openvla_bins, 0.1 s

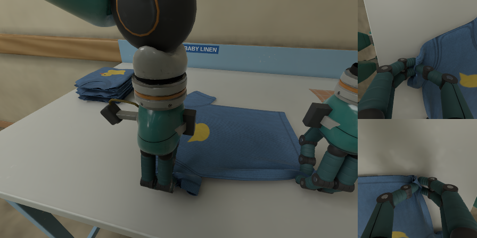R 221 96 279, 0 82 58, -24 56 -79, 0, tips 0 -6 141, 12 9 144, -12 9 144. L -20 95 278, 0 81 58, 24 -56 79, 0, tips 0 5 140, 12 -9 144, -12 -8 143. Base. Head 14 35. Camera 1055, 0 -81 -58

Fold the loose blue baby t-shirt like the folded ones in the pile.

128 128 128 128 128 128 27 128 123 129 128 132 129 128 132 129 128 128 128 128 128 128 31 128 133 130 128 124 129 128 124 129 128 128 128 128 128
